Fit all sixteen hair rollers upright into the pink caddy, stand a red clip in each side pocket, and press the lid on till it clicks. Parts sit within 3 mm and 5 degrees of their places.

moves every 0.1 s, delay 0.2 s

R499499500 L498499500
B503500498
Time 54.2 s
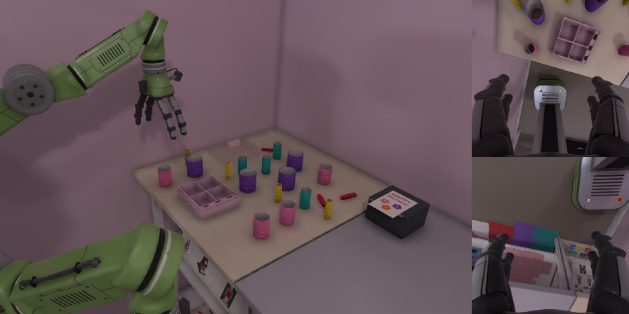C528 R472642330500600500423500564126t518426647i518574647m482574647r482426647e401607343 L446599480500600500577500436126t518574647i518426647m482426647r482574647e383562442

B510499494
B520498489
B530497483
B539497478
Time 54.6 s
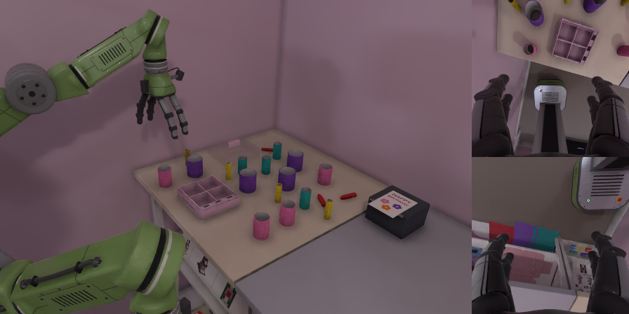C528 R474641331500600500425500566126t518426647i518574647m482574647r482426647e403607345 L451599481500600500575500434126t518574647i518426647m482426647r482574647e387562444

L502502502 B546496473
B551495471
B555494468
B557494467
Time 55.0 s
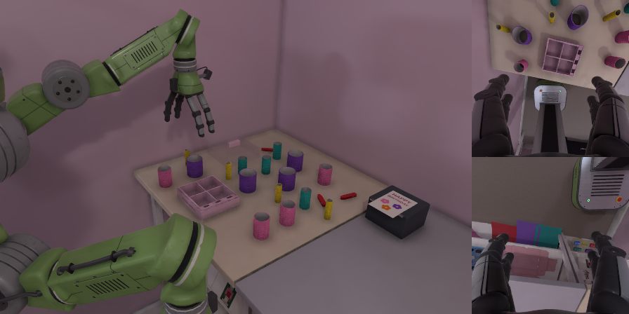C528 R484642335500600500429500571126t518426647i518574647m482574647r482426647e415607354 L471600486500600500571500429126t518574647i518426647m482426647r482574647e406562454

B557494467
B554495469
B551495471
B545496474
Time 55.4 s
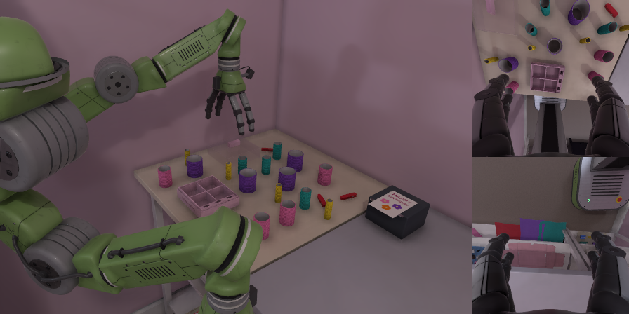C528 R499642339500600500436500577126t518426647i518574647m482574647r482426647e431607364 L500599490500600500564500423126t518574647i518426647m482426647r482574647e431561464

B537496479
B528498483
R497499499 B518498489
B509499495
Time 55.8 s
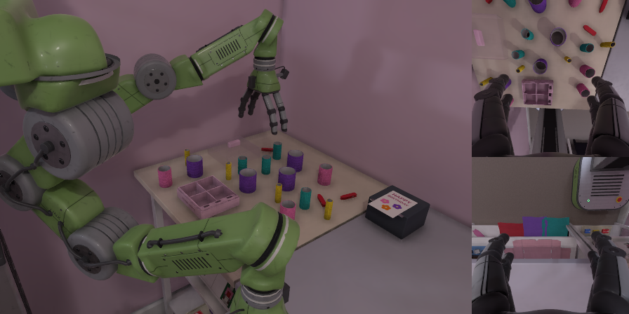C528 R509642340499600500442500581126t518426647i518574647m482574647r482426647e443606369 L521600491499600500559500419126t518574647i518426647m482426647r482574647e449561470

hold
hold
hold
hold
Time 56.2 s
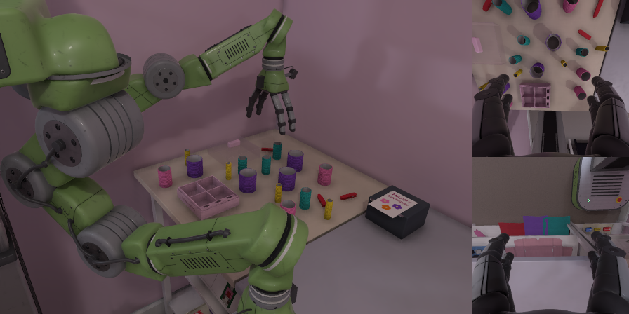C528 R509642340500600500442500581126t518426647i518574647m482574647r482426647e444607370 L521599491500600500558500419126t518574647i518426647m482426647r482574647e452561470

hold
R504500498496498501500t500505500i500495500m500495500r500505500 L501501506504498500500t500495500i500505500m500505500r500495500
R507500495491495502500t500510500i500490500m500490500r500510500 L501500512510496499500t500489500i500511500m500511500r500489500
R515499492484490502500t500511500i500489500m500489500r500511500 L503500520517493497500t500488500i500512500m500512500r500488500
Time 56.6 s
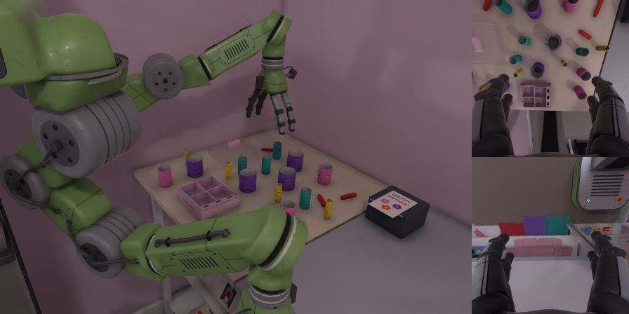C528 R510642340499600498441501581126t518427647i518572647m482572647r482428647e445607370 L522600492500600502559502419126t518573647i518427647m482427647r482573647e452562470

R524496489478487502500t500510500i500489500m500489500r500511500 L506498528523491495500t500490500i500511500m500511500r500489500
R536489489472485500500t500507500i500489500m500489500r500511500 L509493537529488492500t500493500i500511500m500511500r500489500
R544481490468483498500t500506500i500489500m500489500r500511500 L512485542533487489500t500495500i500511500m500511500r500489500
R551470495465482495500t500505500i500489500m500489500r500511500 L513477543534487485500t500495500i500511500m500511500r500489500
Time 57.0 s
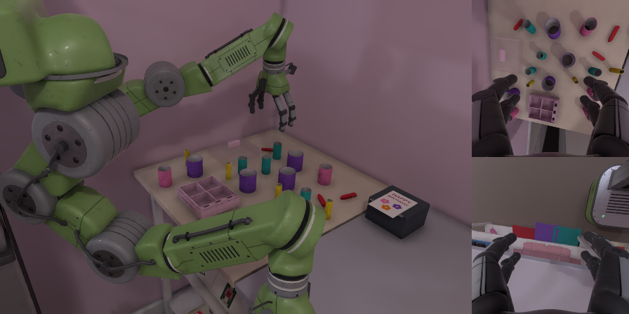C528 R520640335499595469428520567101t518441647i518558647m482558647r482442647e451609369 L525598504504595532569520431100t518559647i518442647m482442647r482558647e453568467

R554462500465482492500t500506500i500489500m500489500r500511500 L513470541534488482500t500494500i500511500m500511500r500489500
R554455507467482489500t500507500i500489500m500489500r500511500 L513463537534490479500t500493500i500511500m500511500r500489500
R552451513469483487500t500508500i500489500m500489500r500511500 L512457533533492476500t500492500i500511500m500511500r500489500
R549448519471484486500t500509500i500489500m500489500r500511500 L512451527532495474500t500491500i500512500m500512500r500488500
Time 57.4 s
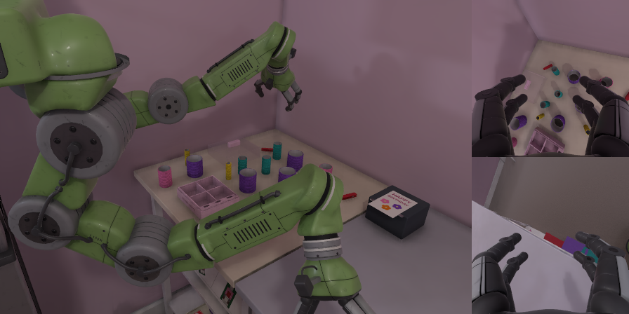C528 R543626333518570431419551530080t518448647i518545647m482545647r482455647e461613372 L532586522514568572585528456080t518551647i518456647m482456647r482544647e455578464

R545446524473484486500t500509500i500488500m500488500r500512500 L511447522532498473500t500491500i500512500m500512500r500488500
R541446528475484485500t500509500i500488500m500488500r500512500 L511445514531502473500t500491500i500511500m500511500r500489500
R538446532476484485500t500510500i500494500m500494500r500506500 L510443507530506472500t500490500i500506500m500506500r500494500
R534446537478484485500t500512499i500495499m500495499r500505499 L508443499529510472500t500488500i500504500m500504500r500496500
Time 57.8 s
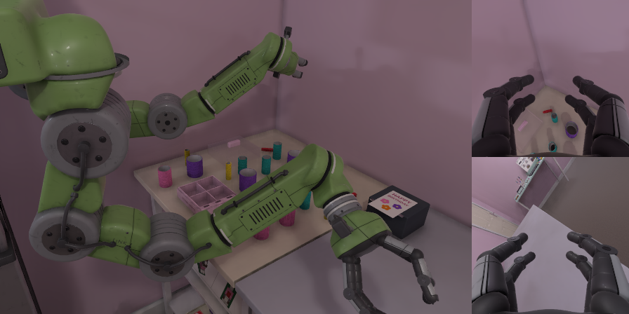C528 R563603342545535418428569490056t518459647i518531647m482531647r482469647e467614376 L538564532528524593594510469055t518540647i518469647m482469647r482531647e453587462

R531446540479484485500t500505499 L507444491528514473500t500498499i500503499m500503499r500497499
R527446544479483485500t500509498i500484496m500484496r500516496 L507448482527518475500t500491498i500516496m500516496r500484496
R525448547479482486500t500502500i500499500m500499500r500501500 L508453474526523478500t500497500i500501500m500501500r500499500
R521450550479482486500t500504501 L508464464525528483500t500496501
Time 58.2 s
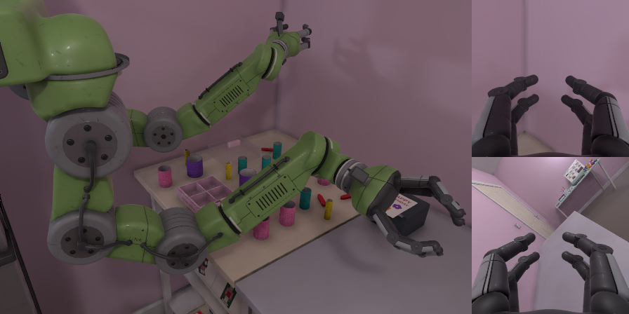C528 R577581358566500424448573455038t518470646i518524646m482524646r482476646e471615381 L542541529544476586587490453039t518532646i518476646m482476646r482524646e450596462

R518452553480482487500t500501501i500507502m500507502 L508475457523531488500t500499501
R515457555481481488500 L508492454519533496500
R513461554481481489500 L509506454515534502500
R508472546484484492500 L505516463510528506500
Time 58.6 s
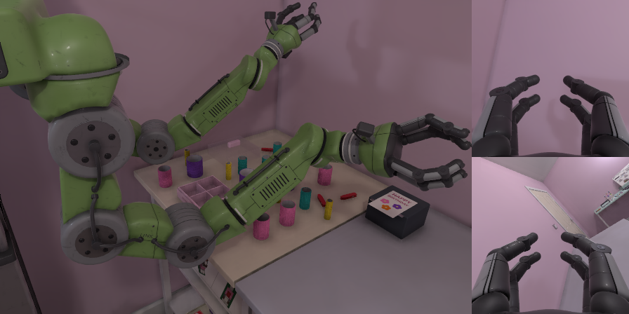C528 R586560380579469447475563427037t518473647i518526647m482526647r482474646e474614385 L547529511566446551559497420037t518527647i518474647m482474647r482526647e442605464

R504480536488487494500 L501520475505520508500
R503486529490489496500 L499522482503515509500
R503487527491490496500 L499523484502514510500
R503488527491490497500 L500524485501513511500
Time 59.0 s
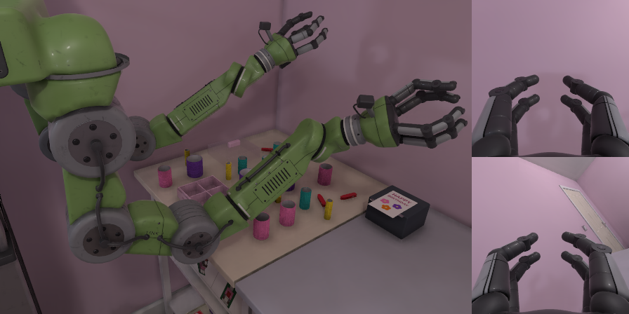C528 R590551397583454469495549413037t518473647i518526647m482526647r482474646e475614386 L550537498584450523531509405037t518527647i518474647m482474647r482526647e429598463

R503491528491490497500 L499526488500510512500e482477499
R502493528491490498500 L497527492499508512500e488496500
R501494528491490498500e501499501 L497528495498506512500e491507501
R501493527491490498500 L496527496498506512500e492506501
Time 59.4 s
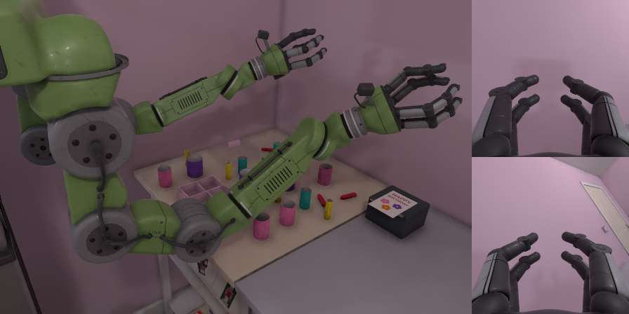C528 R592547411584448488510537408037t518473647i518526647m482526647r482474646e477614387 L550550492594466509514513402037t518527647i518474647m482474647r482526647e420589462

R501495529490489499500 L495530497497505513500e493506501
R502499542486484501500 L490542499495505519500e489510500
R502505556481478502500e500491499 L485556502492503524500e486513499
R501516562478475505500e503493499 L478563509491499527500e484513498
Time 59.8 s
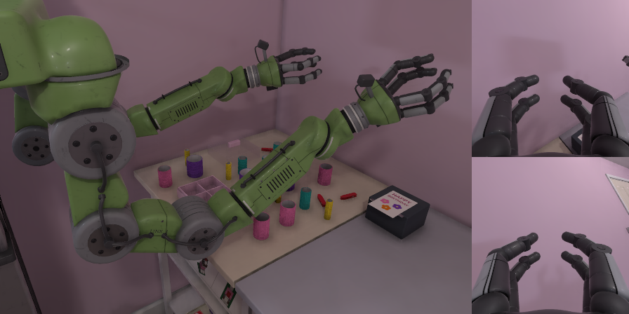C528 R593545424584447508524524406037t518473647i518526647m482526647r482474646e477612387 L548563491599484504506511401037t518527647i518474647m482474647r482526647e416592462

R498525561477473508500e504497499 L473563513490496528500e486514498
R494538565472469512500 L468559517489492528500
R489554572466462517500e493426490 L463558519489488527500e489519498
R479580569461459525500e496443490 L456554521490485526500e492529499
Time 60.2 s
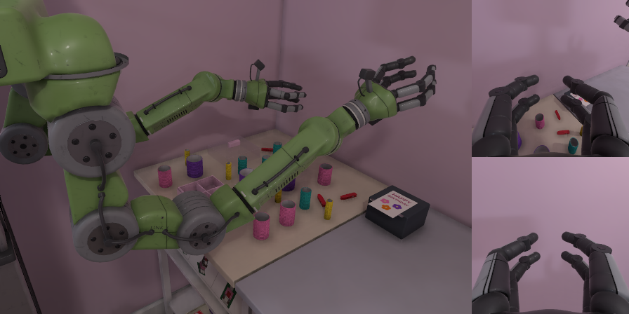C528 R595550442583456536543507410037t518473647i518526647m482526647r482474646e478605388 L538590496597523508509499400037t518527647i518474647m482474647r482526647e409596461

R476610563455461535500e502466494 L451553524490482525500e494532500
R475613544453468541500 L449542525491480523500e491513498
R474607519457478538500 L446541524492478523500e490508497
R470576502465485528500e506479501 L446531521494478520500e490502496
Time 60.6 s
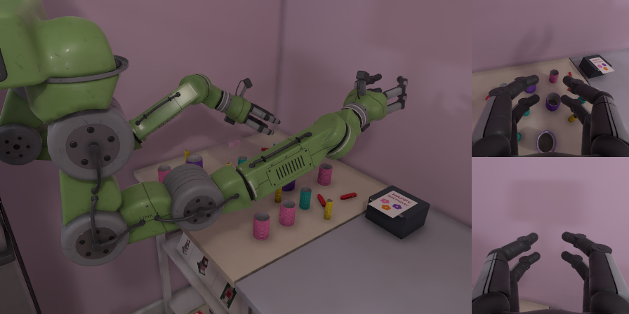C528 R587579465562503579578491439037t518473647i518526647m482526647r482474646e478591386 L518613506579556524534493406037t518527647i518474647m482474647r482526647e404607460

R467565498468487524500 L449526518495480517500e492505497
R467555495469489521500e509490506 L460516513497484512500e495504498
R469543493472490517500 L472510509498488509500
R475532493478493513500 L484506504499493505500
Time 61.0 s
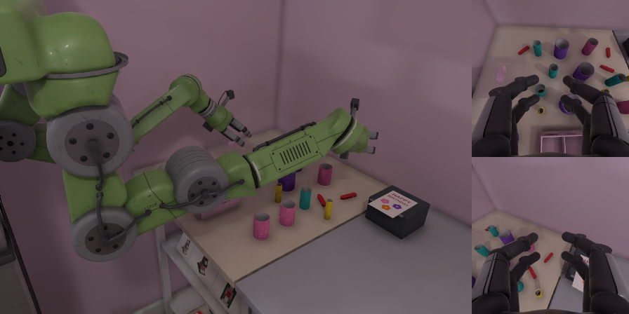C528 R573609465536556574591497458037t518473647i518526647m482526647r482474646e481583387 L497624515555574539559498420037t518527647i518474647m482474647r482526647e400609458

R482519494484495509500
R489510496491497505500
R495502498496499502500 L500499499
hold
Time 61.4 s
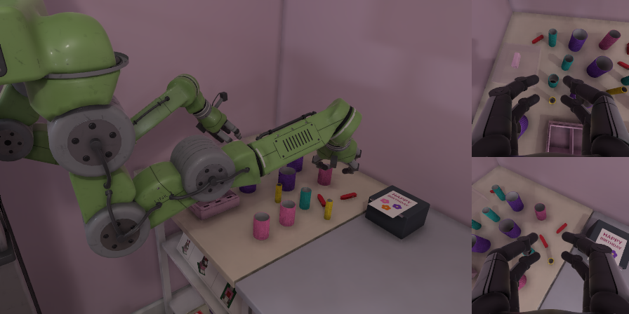C528 R565619463522576561594500466037t518473647i518526647m482526647r482474646e482580390 L493625516549576541564500424037t518527647i518474647m482474647r482526647e399609458

hold
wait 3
R498499499 L499499499
hold
hold
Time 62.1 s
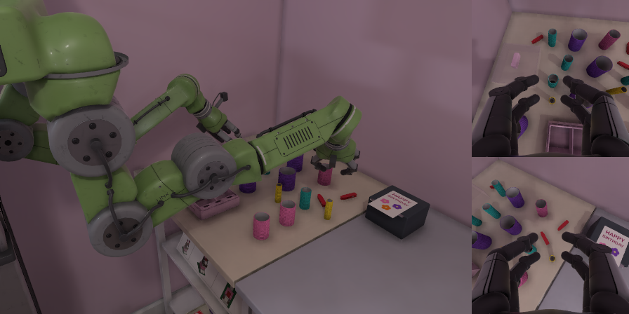C528 R565619463522577560594500466037t518473647i518526647m482526647r482474646e483580390 L493625516549577541564500423037t518527647i518474647m482474647r482526647e399609458

hold
R499501500 L499500499
R499506500e501507501 L499506499e502506501
R499514500e501515501 L499514500e502514501
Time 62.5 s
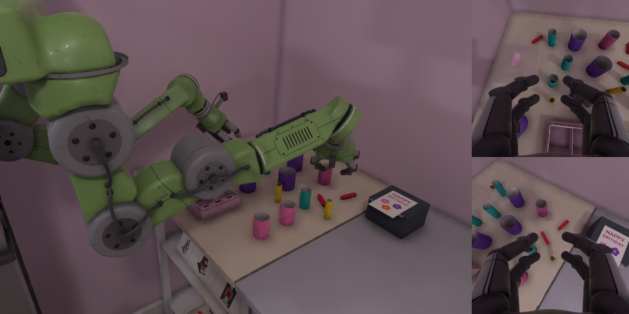C528 R565619463522577560594500466037t518473647i518526647m482526647r482474646e482580390 L493625516549576541564500423037t518527647i518474647m482474647r482526647e399609458

R499520499e501521500 L499520500e502520501
R500520499e501521500 L499520500e502521501
R499515499e501517500 L499515499e502517501
R499506500 L499507499
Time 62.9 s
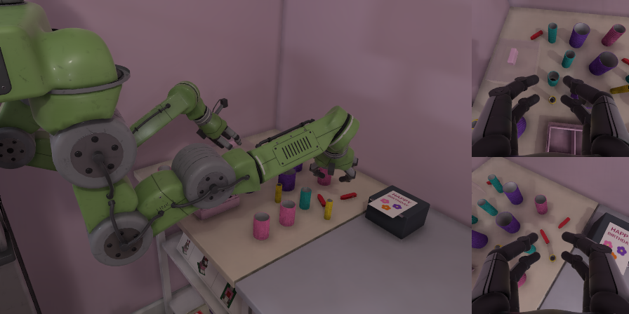C528 R565627463522577560594500466037t518473647i518526647m482526647r482474646e482587390 L493633516549577541564500423037t518527647i518474647m482474647r482526647e399616458

hold
hold
hold
L499500500
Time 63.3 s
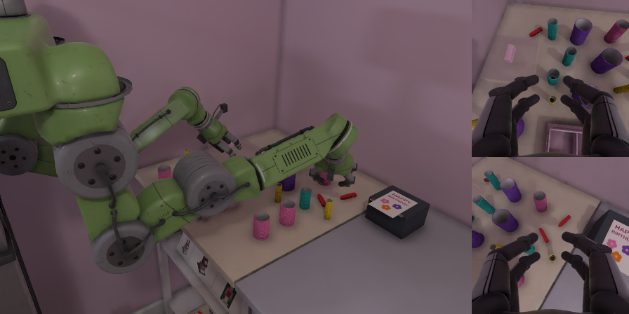C528 R565628463522577561594500466037t518473647i518526647m482526647r482474646e483589390 L493635516550576541564500423037t518527647i518474647m482474647r482526647e399618458

L500501500
L501508498500500501500
L502515497
L502522497
L500524498
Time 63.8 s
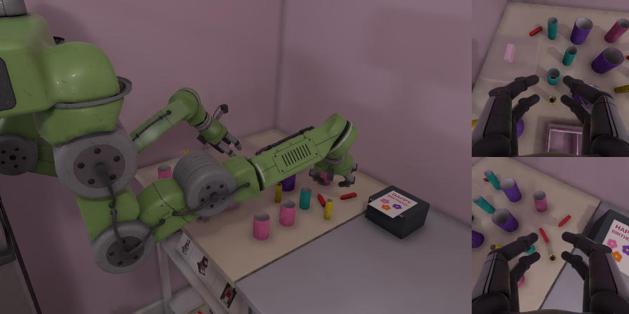C528 R565629463522577560594500466037t518473647i518526647m482526647r482474646e483589390 L493637515549577541564500423037t518527647i518474647m482474647r482526647e399619457

L499519499
L499510500
L499504500
hold
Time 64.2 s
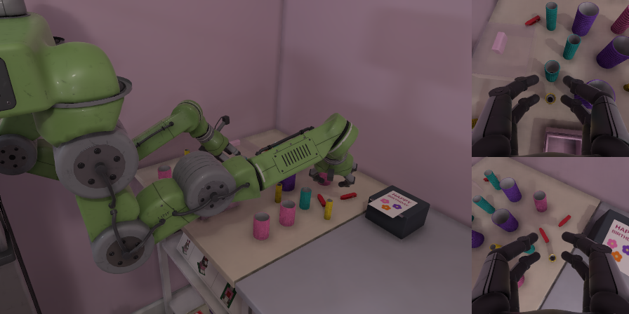C528 R565629463522577560594500466037t518473647i518526647m482526647r482474646e483589390 L494645515549577541564500423037t518527647i518474647m482474647r482526647e397621457

hold
hold
Lt500494500i500506500m500506500r500494500
Lt500489500i500510500m500510500r500490500
Lt500496499i500506499m500506499r500494499
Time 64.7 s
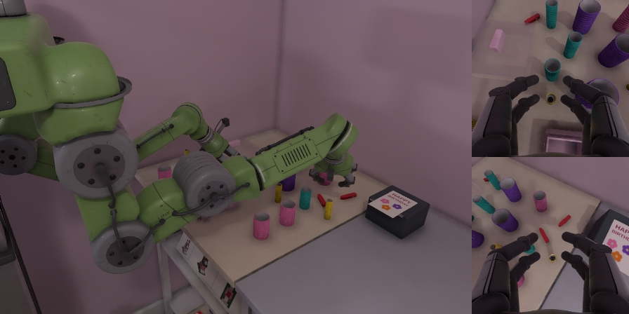C528 R565629463522577560594500466037t518473647i518526647m482526647r482474646e483589390 L494646515549577541564500423031t518524647i518476647m482476647r482524647e397621456

Lt500498500i500502500m500502500r500498500
Lt500499500i500501500m500501500r500499500
Lt500494499i500507498m500507498r500493498
Lt500498500i500502500m500502500r500498500
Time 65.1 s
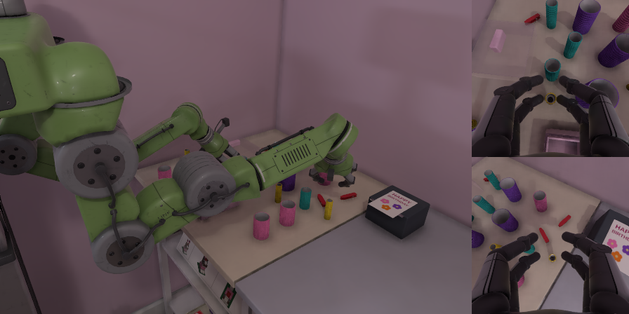C528 R565629463522577560594500466037t518473647i518526647m482526647r482474646e483589390 L494646515549577541564500423023t518519647i518481647m482481647r482519647e397621456

Lt500498499i500503499m500503499r500497499
Lt500495498i500506498m500508497r500492497
Lt500491496i500513495m500514494r500486494
R499501499 L499494499t500491497i500513495m500515494r500485494
